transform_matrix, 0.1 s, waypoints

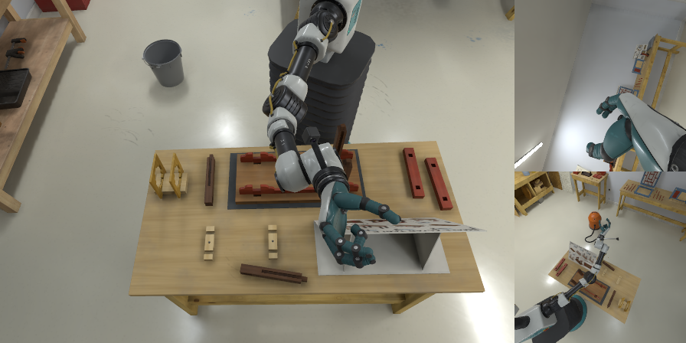R 404 -854 651, 87 -19 45, -19 -98 -3, 56, tips 15 11 124, 24 82 126, 6 83 125, -10 40 66, -21 39 59. Base. Camera 366 -1092 1156, -30 42 -85, 87 50 -6
matrix: -0.445 -0.194 0.874 0.404 0.059 -0.980 -0.188 -0.854 0.894 -0.032 0.448 0.651; gripper: 0.056; thumb: 0.015 0.011 0.124; index: 0.024 0.082 0.126; middle: 0.006 0.083 0.125; ring: -0.010 0.040 0.066; little: -0.021 0.039 0.059
base: 0.000 0.000 0.000

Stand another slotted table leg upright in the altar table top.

matrix: -0.242 -0.185 0.953 0.420 -0.017 -0.981 -0.194 -0.851 0.970 -0.063 0.234 0.634; gripper: 0.057; thumb: 0.015 0.010 0.124; middle: 0.006 0.084 0.125; little: -0.021 0.039 0.060
base: 0.001 0.000 0.000
